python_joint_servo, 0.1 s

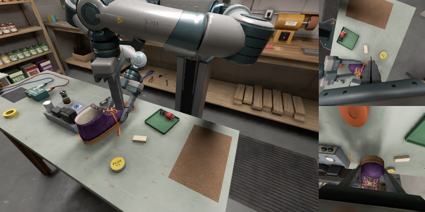R joints 98 12 -123 119 -147 78 -58, 634 -2 84, 74 7 -67, -9 100 0, 80. L joints 92 24 -80 83 90 -101 4, 681 116 224, 0 1 -100, 82 57 0, 2. Torso joints 698. Base. Camera 913 456 527, -62 -48 -62, -60 80 -2
right.servo_j([1.709, 0.204, -2.144, 2.083, -2.564, 1.369, -1.020])
right.gripper.move(0.080)
left.servo_j([1.611, 0.416, -1.392, 1.442, 1.574, -1.768, 0.065])
left.gripper.move(0.002)
torso.move(0.698)
base.move(0.000, 0.000, 0.000)

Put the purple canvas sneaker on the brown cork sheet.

right.servo_j([1.708, 0.204, -2.146, 2.083, -2.569, 1.372, -1.018])
right.gripper.move(0.070)
left.servo_j([1.610, 0.414, -1.392, 1.438, 1.574, -1.767, 0.063])
left.gripper.move(0.000)
base.move(-0.022, 0.047, -0.036)
